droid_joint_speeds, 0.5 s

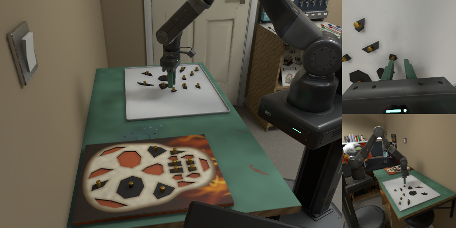R joints 49 53 82 0 45 -4, 360 -449 50, 0 0 -100, 71 70 0, 26. Torso joints 465. Base. Camera 911 547 571, -41 -75 -51, -88 48 0

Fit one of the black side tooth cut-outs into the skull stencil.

[0.06, 0.02, -0.02, 0.02, 0.01, -0.03, 0.76, 0.000, 0.000, 0.000, 0.000]
